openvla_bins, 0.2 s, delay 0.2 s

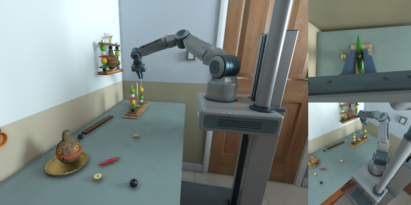R -112 -216 1351, 10 63 77, 98 6 -17, 15. Base. Camera 434, 1 -96 -28

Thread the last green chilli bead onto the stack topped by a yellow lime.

128 128 128 128 128 128 19 128 128 128
